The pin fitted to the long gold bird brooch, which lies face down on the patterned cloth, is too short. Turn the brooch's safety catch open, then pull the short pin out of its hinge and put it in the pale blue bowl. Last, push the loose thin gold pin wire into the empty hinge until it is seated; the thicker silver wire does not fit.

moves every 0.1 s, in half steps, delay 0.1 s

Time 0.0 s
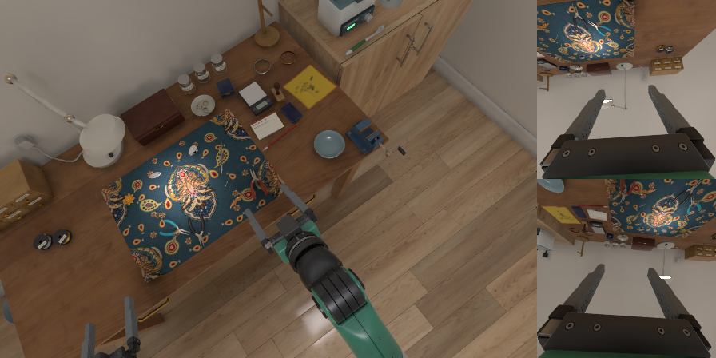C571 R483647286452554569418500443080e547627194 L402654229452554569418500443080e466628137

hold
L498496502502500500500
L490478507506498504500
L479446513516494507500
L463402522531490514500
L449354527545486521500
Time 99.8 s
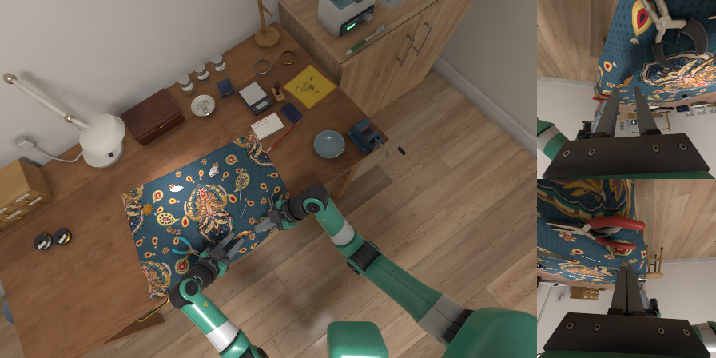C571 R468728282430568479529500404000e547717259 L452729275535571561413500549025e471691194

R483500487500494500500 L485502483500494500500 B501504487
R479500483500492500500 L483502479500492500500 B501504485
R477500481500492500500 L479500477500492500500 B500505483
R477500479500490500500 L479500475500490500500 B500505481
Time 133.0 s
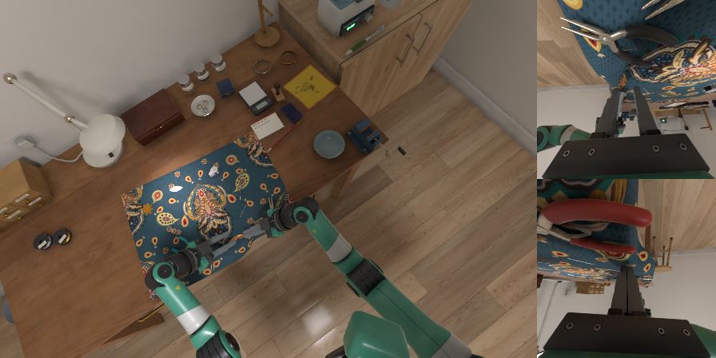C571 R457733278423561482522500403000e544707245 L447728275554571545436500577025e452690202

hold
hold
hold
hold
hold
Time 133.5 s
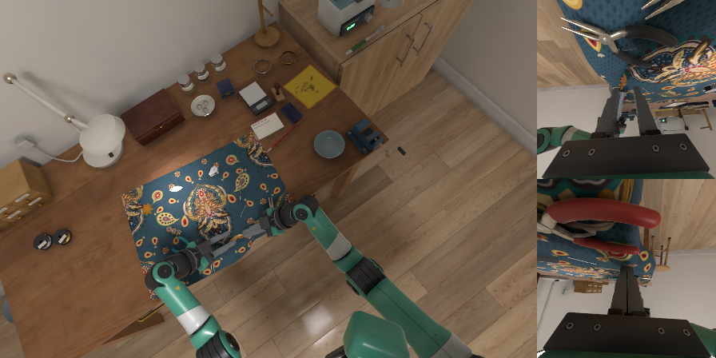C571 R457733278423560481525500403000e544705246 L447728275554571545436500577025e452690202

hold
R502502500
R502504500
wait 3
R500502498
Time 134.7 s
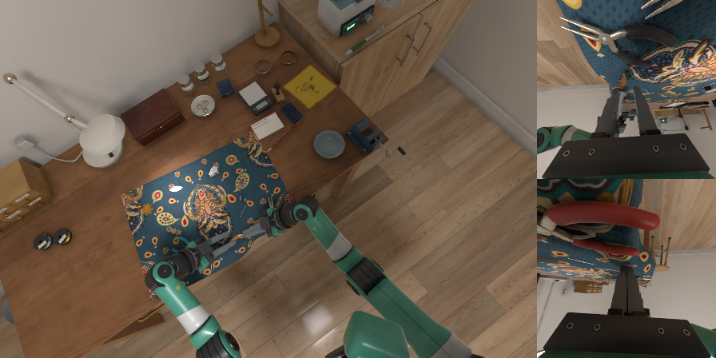C571 R457733278423560481525500403000e544706246 L447728275554571545436500577025e452690202

R500502500500498500510
hold
hold
hold
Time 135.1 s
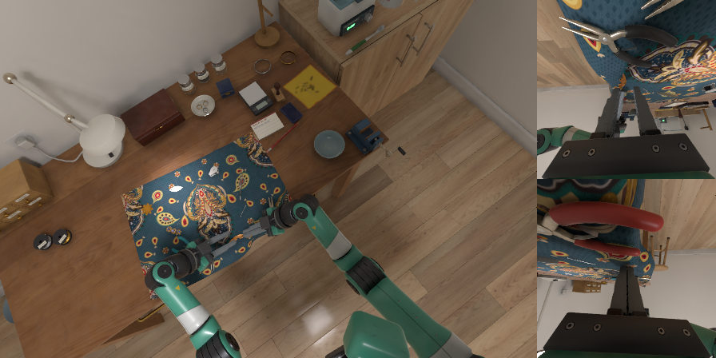C571 R457733278423560479526500403007e544705247 L447728275554571545436500577025e452690202

hold
hold
hold
hold
R500502498
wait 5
R502502496
hold
hold
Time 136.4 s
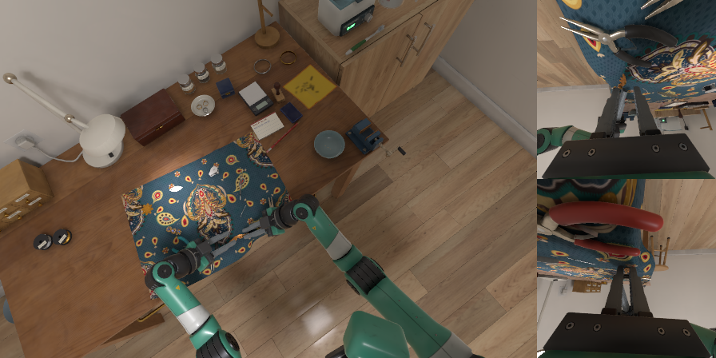C571 R457733278423560480526500403010e544705246 L447728275554571545436500577025e452690202

R500502498
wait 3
R502490500 L496496496500496498500
R506478500500500498500 L492492492500492498503
R516464503502500494500 L485492489500484498500
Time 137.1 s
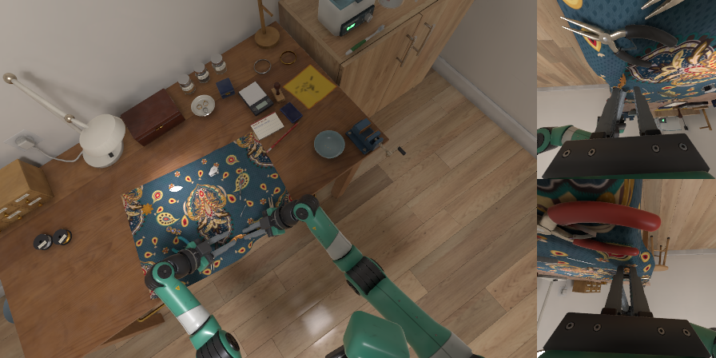C571 R457733278423560479526500403010e544705246 L447728275554571546436500577025e451690202

R527458508503500490500 L483494487500476498506
R531462510503500488500 L483498485502468498500
R529470508503500488500 L481500483502460498504
R520478505501500490500 L479502479504456498500
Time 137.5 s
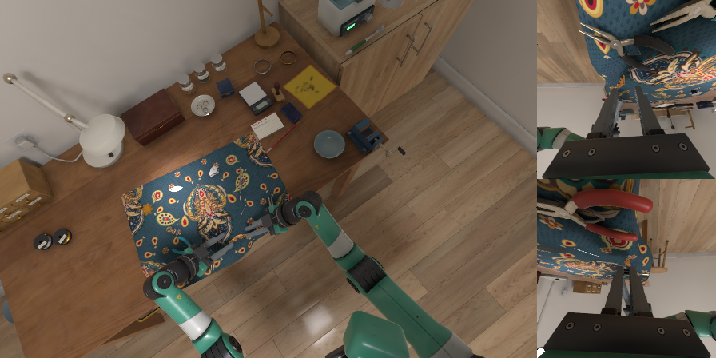C571 R461727279426564480526500403010e544704247 L444727273548570552426500568035e452698199

R514486503 L477500479504452498504
L477500479504452498500
R504496502500498498500 L477500479504452498504
L477500477504452498500
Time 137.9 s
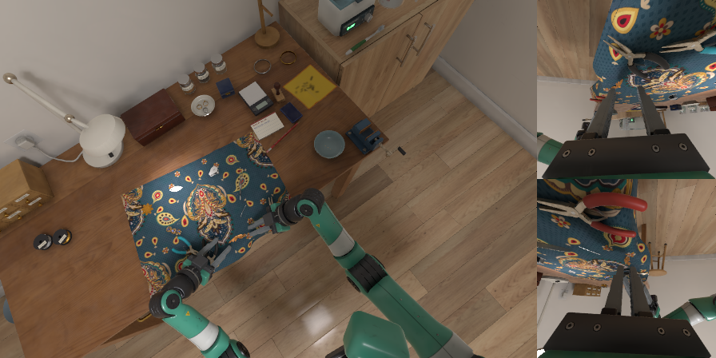C571 R463725280428567481526500403010e544702248 L441727270534569564412500547043e455711193

L475500477504452498504
L475500477504450498500
L475500479504450500504
L475500479504450500500
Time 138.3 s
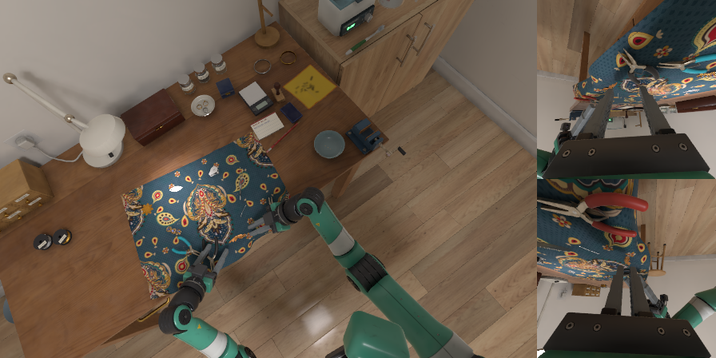C571 R463725280428567480527500404010e544701249 L437727267517567572403500523051e459719188

L475500479504452500504
L477500479504454500500
L477500479504456500500
L481500483504460500500
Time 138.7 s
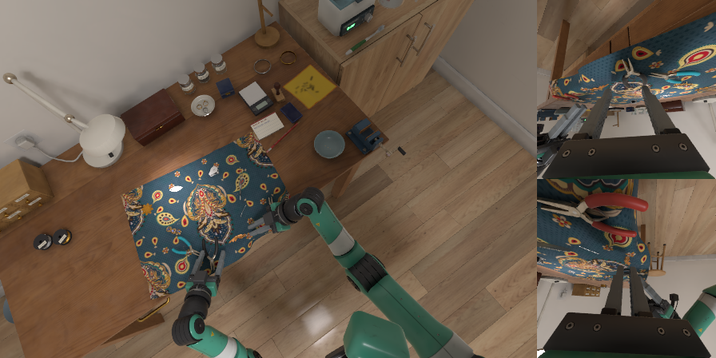C571 R463725280428567480527500404010e544701249 L433728263498566575400500497055e464725184

L483500485502466500503
L487500489502474500500
L489500491502482500500
L494500494502488502500
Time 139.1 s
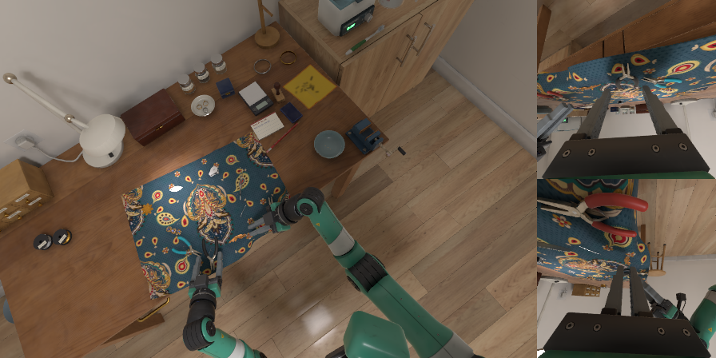C571 R463725280428567480527500404010e544701249 L430728261485565575402500479058e467729183

L496500496500492500500
hold
hold
hold
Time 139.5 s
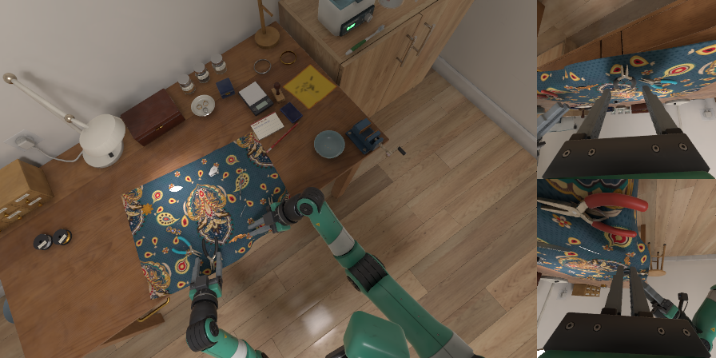C571 R463725280428567480527500404010e544702249 L430728260481565574403500475058e469729182

hold
B501496499
B502484498
B503468496
B505454494
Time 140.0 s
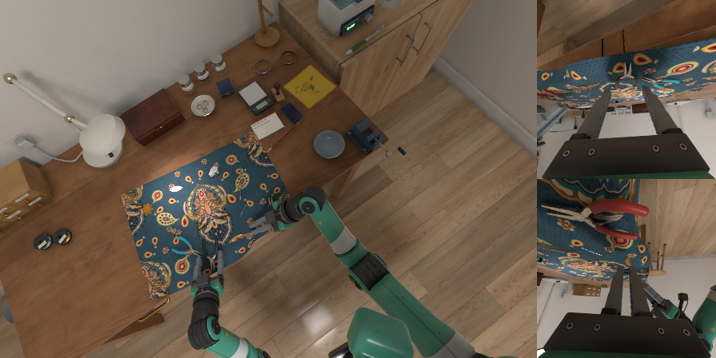C571 R466725282428567480526500404010e546702250 L432727263481565574403500475058e470729184

B506449492
B506452493
B504462495
R496500494 B502478497
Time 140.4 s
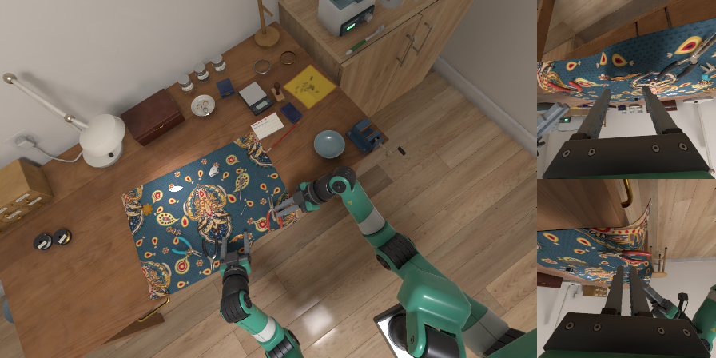C571 R486725296428567482524500403010e564702261 L452728278483565574403501477058e487729197

hold
hold
hold
hold
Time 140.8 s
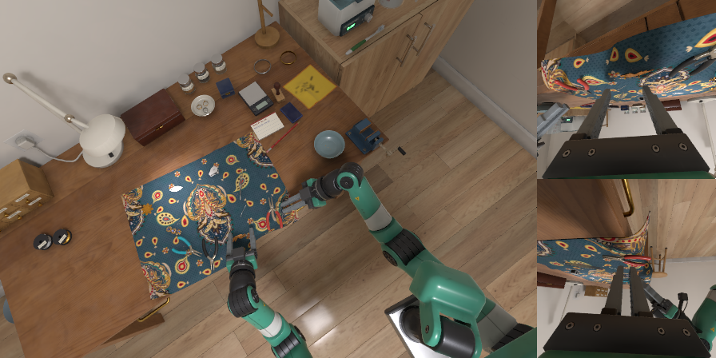C571 R489725297428567482524500403010e569702264 L455727279483565574403500477058e492729201

hold
hold
hold
hold
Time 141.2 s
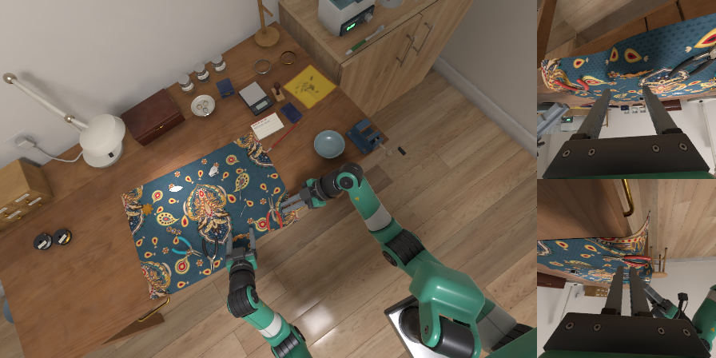C571 R489725297428567482524500403010e569702264 L455728279483565574403500478058e492729200

hold
hold
hold
L500510498500500500497
L500520498500500500496
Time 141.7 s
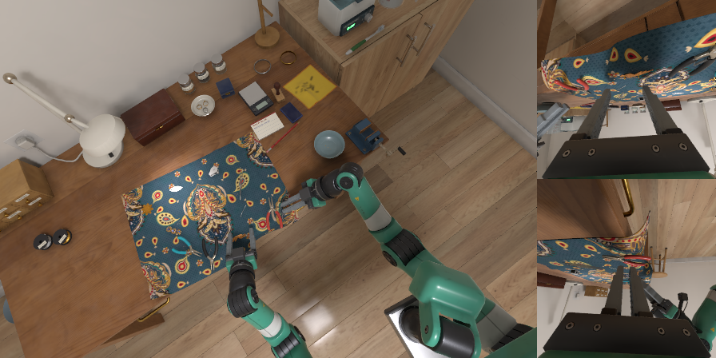C571 R489725298428567482524500403010e569702264 L455728279483565574403500478058e492729200

L498528498
L498528498
L498522498
hold
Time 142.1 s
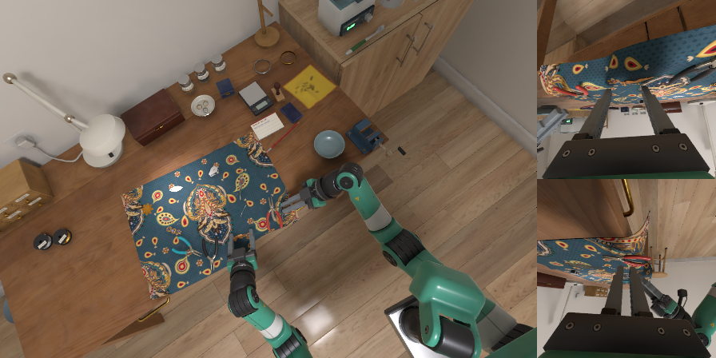C571 R489725298428567482524500403010e569702264 L455731279483565574403500478054e493731199

hold
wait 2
L500502502
hold
L498502502
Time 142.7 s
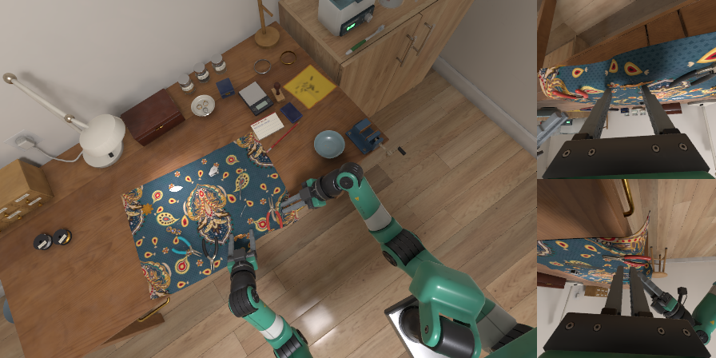C571 R489725298428567482524500403010e569702264 L455733279483565574403500478054e493732198

L498502500
hold
hold
hold
L500500500500500502497
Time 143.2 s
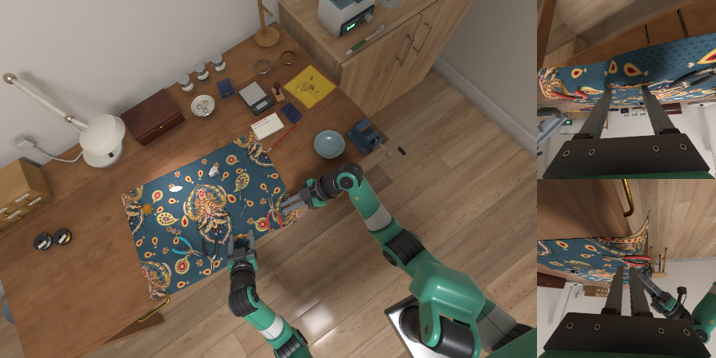C571 R489725298428567482524500403010e569702264 L454733279483565574403500478054e493732198

hold
hold
L500500500500500500497
hold
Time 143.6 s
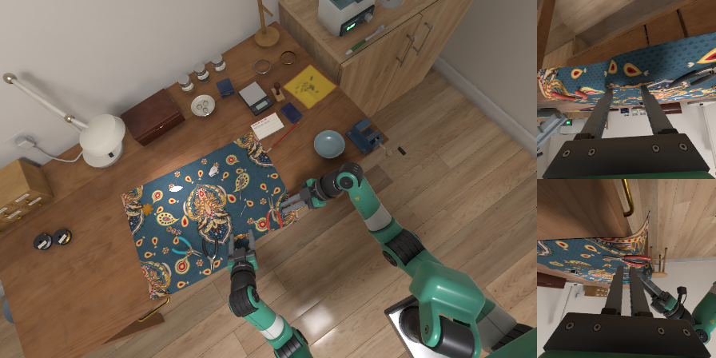C571 R489725298428567482524500403010e569702264 L454733279483564574403500478048e494732198

L500500500500500500497
hold
hold
L500500500500500500496
hold
hold
hold
L500500500500500500508
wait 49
L500500500500500500492
hold
hold
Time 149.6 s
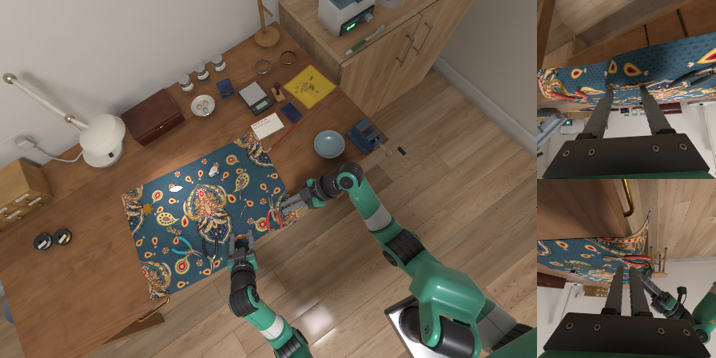C571 R489725298428567482524500403010e569702264 L454733279483564574403500478048e494732198

hold
hold
hold
hold
hold
hold
hold
hold
hold
hold
hold
hold
hold
L500500500500500500460
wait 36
L500500500500500500510
L500500500500500500506
hold
hold
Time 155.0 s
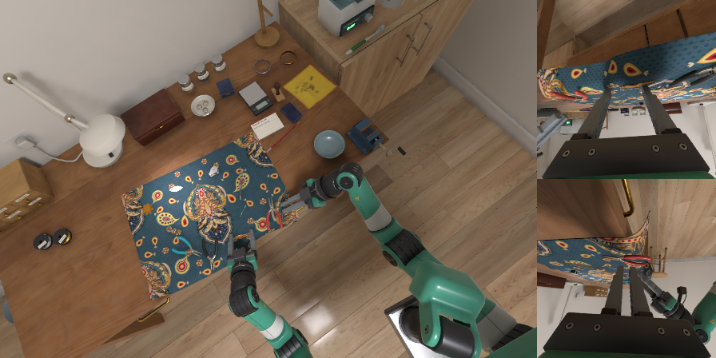C571 R489725298428567482524500403010e569702264 L454733279483564574403500478053e494732198

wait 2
L500490500
L500482500500500500503
L500476500
L500476500
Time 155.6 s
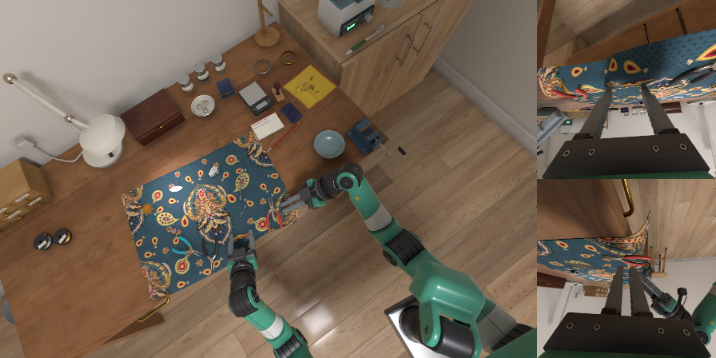C571 R489725298428567482524500403010e569702264 L454732279483565574403500478054e493731198

L500482500
L500486500
hold
hold
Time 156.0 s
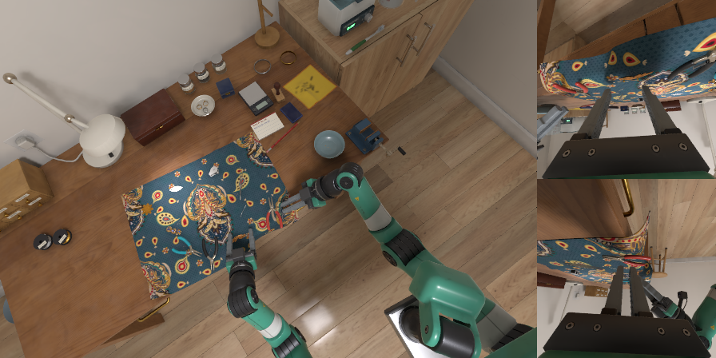C571 R489725298428567482524500403010e569702264 L454729279483565574403500478056e492730199

hold
hold
B500501500
B499510501
L500500500 B497524503
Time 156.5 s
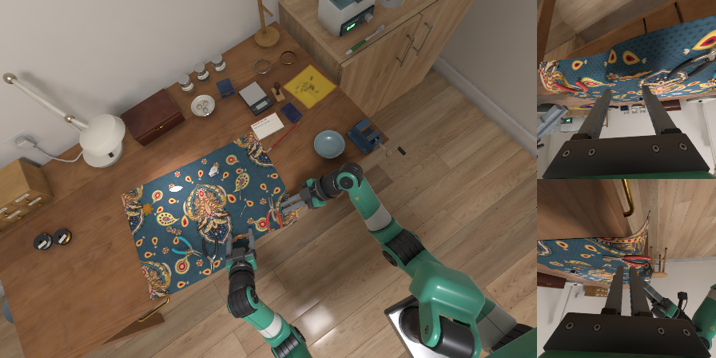C571 R489725297428567482524500403010e569702264 L454728279483564574403500478056e492730200

L496500496500500500500 B495540506
B494550507
B494551507
B494543506
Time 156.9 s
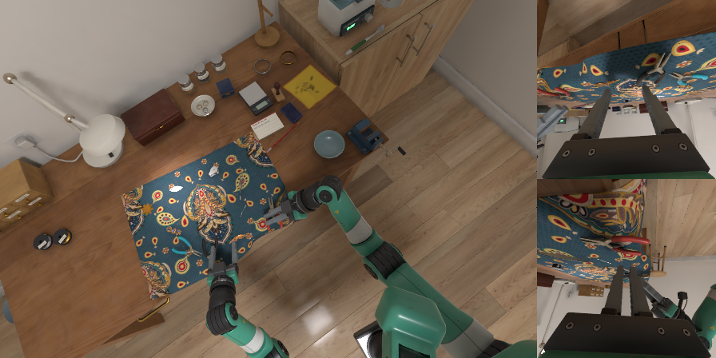C571 R473725286428567481526500403010e556702256 L438728267481564574403500476056e480730191

B496529504
B499512501
hold
hold
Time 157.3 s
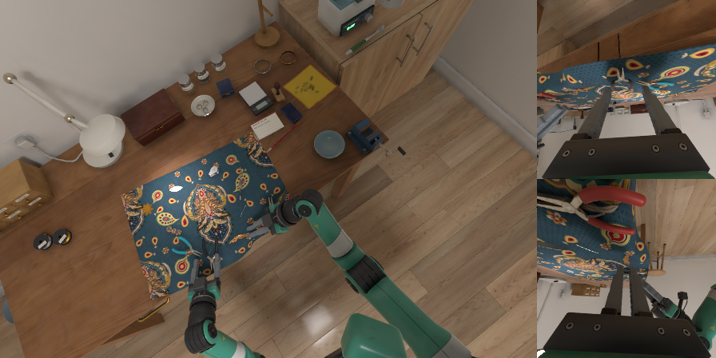C571 R463725279428567480526500404010e544702248 L429728260481564574403500475056e468730182

hold
L496500496
hold
hold
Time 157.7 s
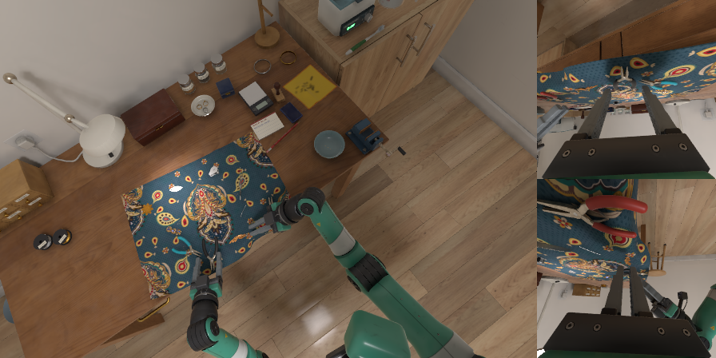C571 R464725280428567480526500404010e545702249 L430728261481564574403500475056e469730182

hold
hold
R490512497500502502500 L504500504500510500497
R482522493498502504500 L513500509498520500494
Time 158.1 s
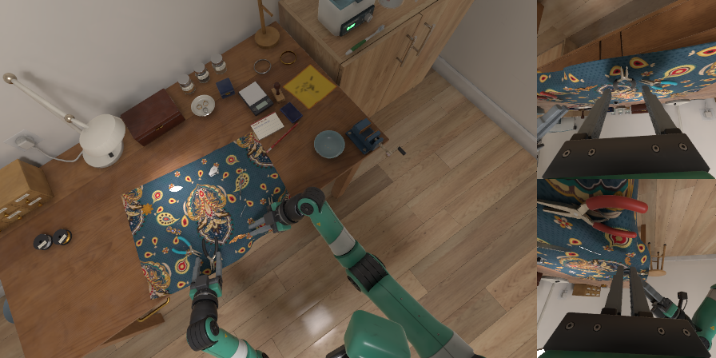C571 R464725280428567480526500404010e544702249 L430728261481564574403500475056e469730182

R479528491498502506500 L519500513498530500500
R481524491 L523502517496538498496
R486516495500502504500 L527502518496544498500
L527500520496548500496
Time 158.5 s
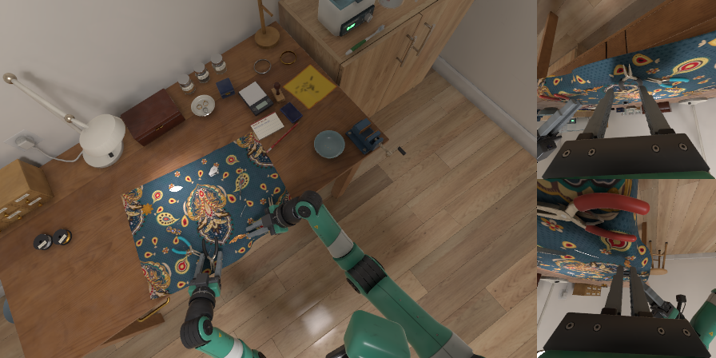C571 R461728279426565481526500403010e544703247 L432729263493566575400500491046e467728183

R494506498 L529500520498550500500
L529500520498550500496
R500502500 L529500522498550500500
L529500522496550500497
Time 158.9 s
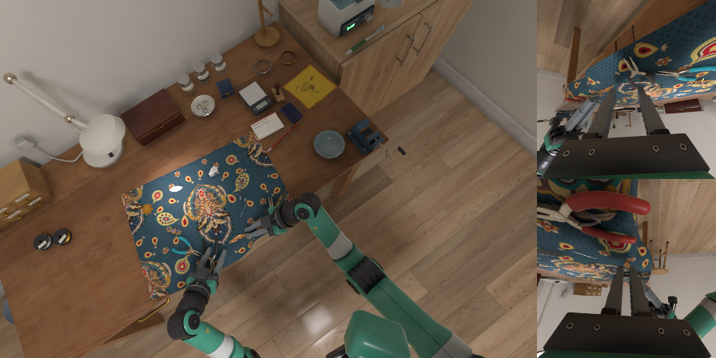C571 R460729279426564481525500403010e544704247 L437729266512567573401500517038e462724185

L529502520496550500500
L529502520496550502496
L529502520496550502500
L529500520496550502496
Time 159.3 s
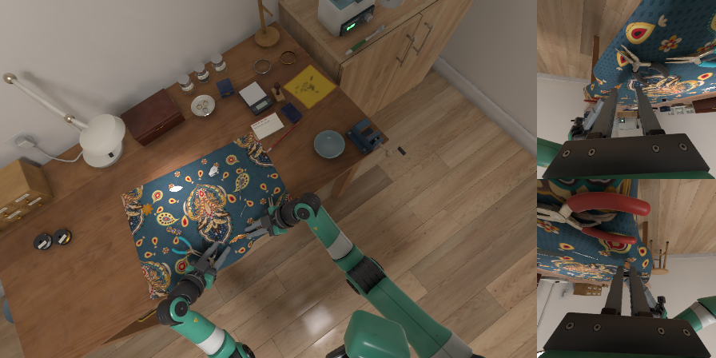C571 R460729279426564481525500403010e544704247 L441729269531568566409500542031e458717190

L527500520496548502500
L527500518498546502500
L525500515498540502500
L521500511498534502497
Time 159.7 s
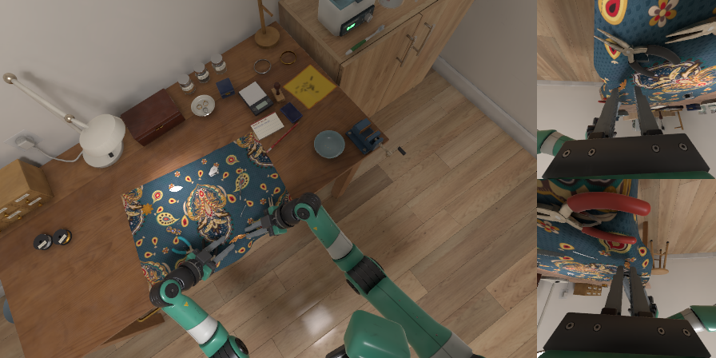C571 R460729279426564481525500403010e544704247 L446729272546570555423500564027e454706196

L517500509498526502500
L510500507498518500500
L506500506500510500500
L504500502500506500500
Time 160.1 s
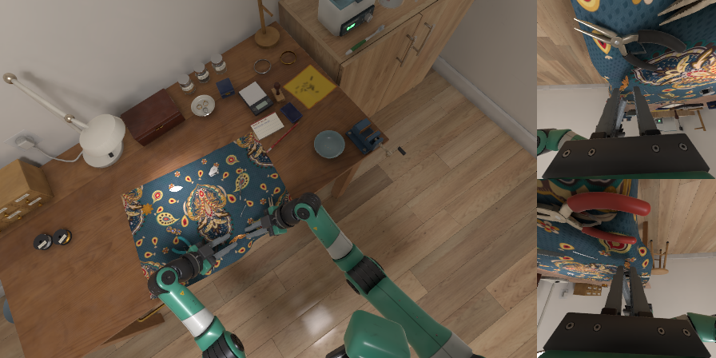C571 R460729279426564481525500403010e544704247 L448729274553571547433500574024e453698200

hold
hold
hold
hold
L506510506500496500497
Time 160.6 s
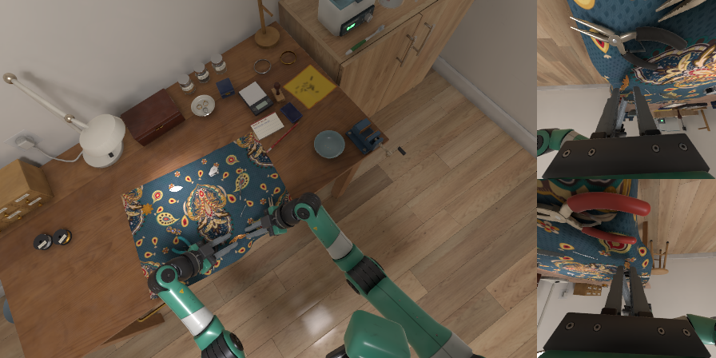C571 R460729279426564481525500403010e544704247 L448729274554571546435500576024e453696201

L511520509500494500500
L513524509500494500500
L508522508
L504514504
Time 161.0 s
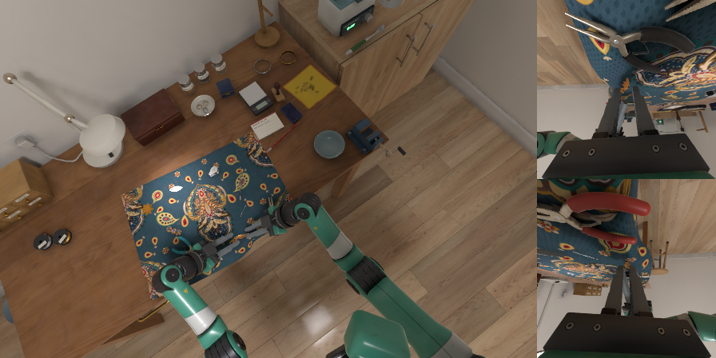C571 R460729279426564481525500403010e544704247 L450732275552571548433500574021e454698200

L500510502
L500506500
hold
hold
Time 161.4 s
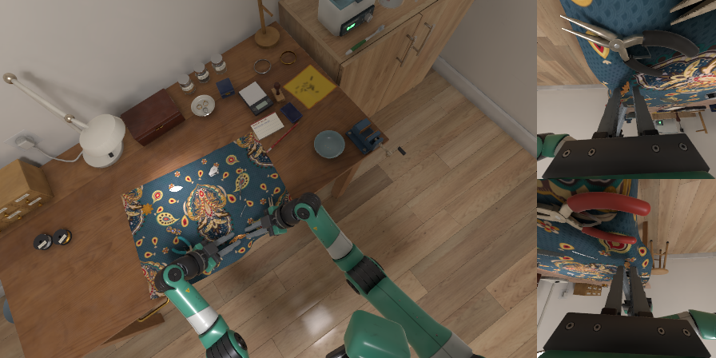C571 R460729279426564481525500403010e544704247 L450734275552571548432500574021e455699200

hold
hold
L500502500
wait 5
L500502500500500500497
L500502500500500500496
L500502500500500500508
